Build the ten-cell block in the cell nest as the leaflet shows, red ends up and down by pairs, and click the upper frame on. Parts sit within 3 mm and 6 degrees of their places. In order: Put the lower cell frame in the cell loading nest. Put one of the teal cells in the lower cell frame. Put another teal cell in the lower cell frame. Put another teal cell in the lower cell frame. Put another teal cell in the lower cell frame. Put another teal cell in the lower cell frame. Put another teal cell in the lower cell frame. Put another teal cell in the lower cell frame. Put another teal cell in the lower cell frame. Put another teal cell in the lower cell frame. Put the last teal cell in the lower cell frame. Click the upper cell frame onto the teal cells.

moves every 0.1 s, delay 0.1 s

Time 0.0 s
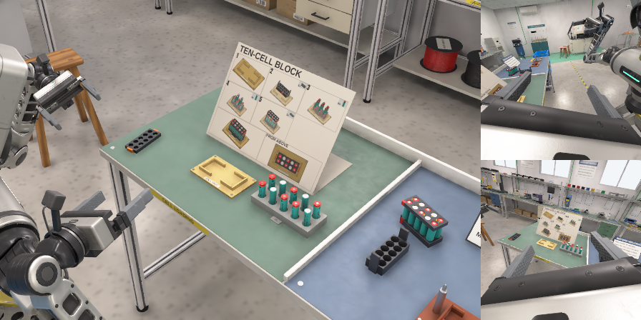C539 R449662429546507589583460461110e453724374 L400685530565507425427533440110e329744567

hold
R500498500 L500498500
R500492500e500492500 L500492500e500492500
R500485500e500485501 L500485500e499484499
R500479500e500479501 L500479500e499479500
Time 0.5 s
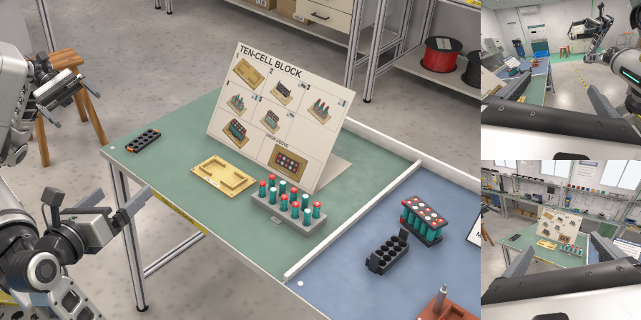C539 R449659429546507589583460461110e453722374 L400682530565507425427533440110e329742567

R500475500e500475498 L500475500e502476502
R500475500e499475497 L500475500e502476502
R500477500e499477498 L500477500e501478501
R500479500e500480500 L500479500e500480500
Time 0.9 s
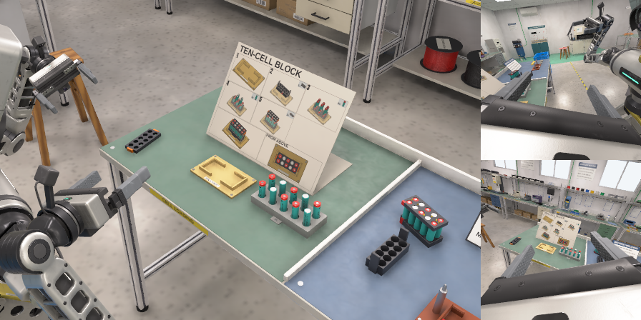C539 R449649429546507589583460461110e453712373 L400672530565507425427533440110e329732568

R500480500e500480501 L500480500e500480500
R500480500e500480501 L500480500e499480500
R500480500e500480500 L500480500e499480500
R500480500e500480500 L500480500e500480500
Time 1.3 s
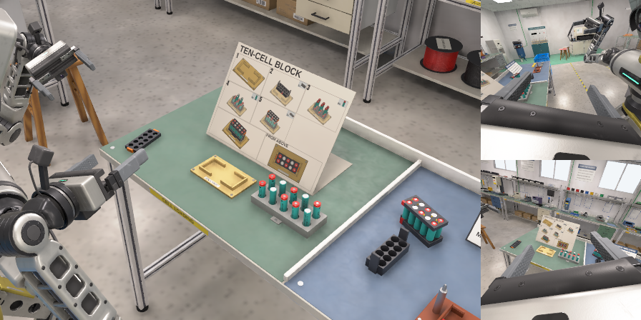C539 R449640429546507589583460461110e453703373 L400663530565507425427533440110e329723568

R500483500e501483502 L500483500e499483498
R500489500e501489505 L500489500e497488496
Le497495498
hold
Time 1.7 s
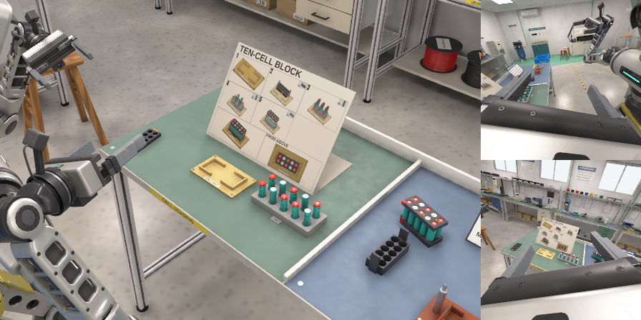C539 R449634429546507589583460461110e453696374 L400656530565507425427533440110e329716567

hold
hold
hold
L500500500 B499500498
B494500489
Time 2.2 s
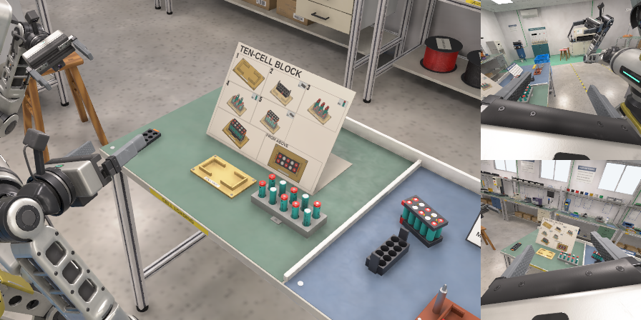C539 R449634429546507589583460461110e453696374 L400657530565507425427533440110e328715567

B486500474
R498500498 B478501459
B472501446
R499500499 L500500499 B467502437
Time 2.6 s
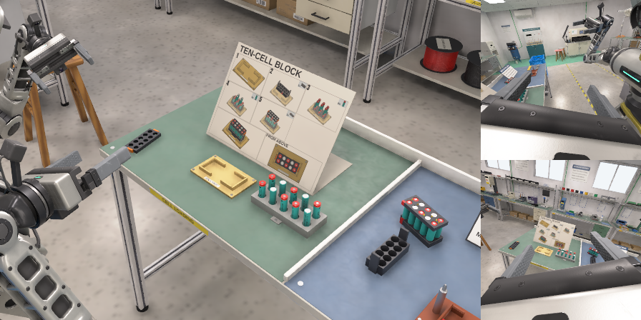C539 R441634416554507584579460453110e436696358 L401657521558507419422533447110e335715564

B464502432
R499499499 B462503430
B463503430
B466502435
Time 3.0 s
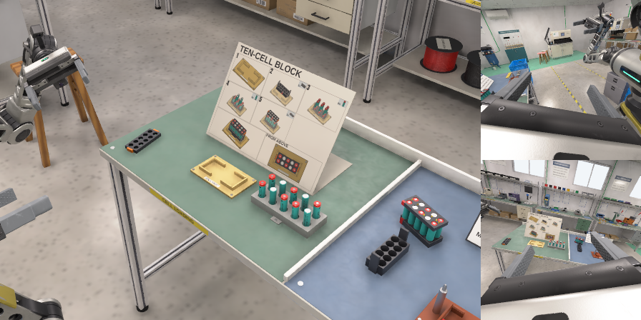C539 R420634392568507573569460440110e410696339 L401657503542507410414533462110e342716558

B471501443
B476501454
B483501468
B491500483
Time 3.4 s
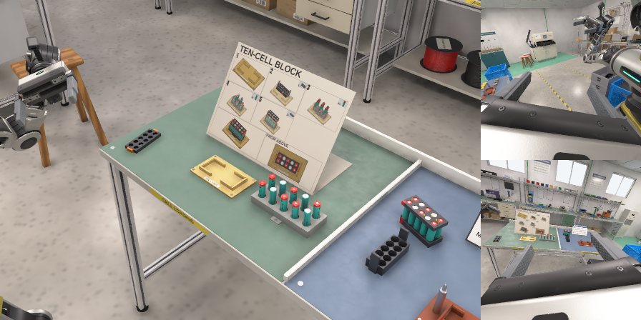C539 R395634372581507559556460428110e373696322 L397657485524507403408533479110e351716550

R503500501 L501500502 B500500491
R503501501 B510500483
B519500467
R501500500 B526499450
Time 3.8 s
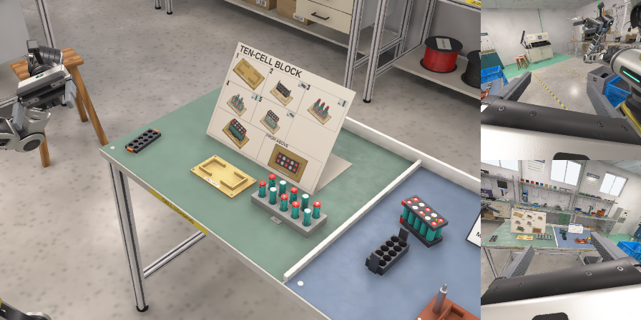C539 R393634369584507554552460425110e369696320 L401657482519507402407533484110e360715549

R500500499 L501500498 B531498440
B534498436
B533498438
B528498445
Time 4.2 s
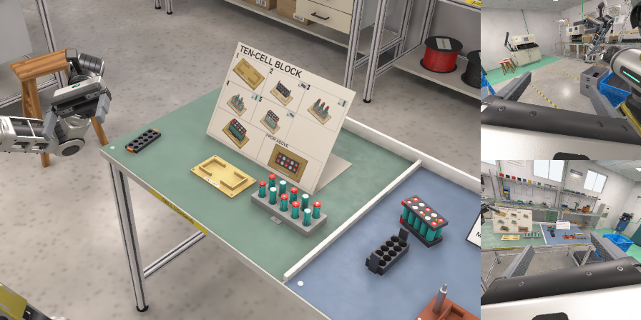C539 R393634360591507541540460418110e363696315 L419657469504507400406533499110e386715543

B521499458
B512500476
L499500502 B505500494
R500499501 B504500508
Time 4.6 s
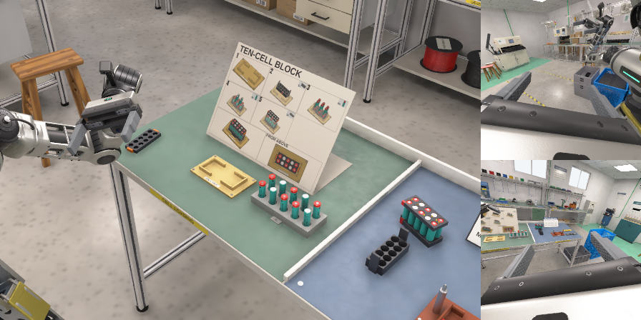C539 R393634352596507529529460413110e356696312 L432657457490507401406533511110e409715535

B508500518
B514500527
R502501501 B519500536
L501500501 B524501545
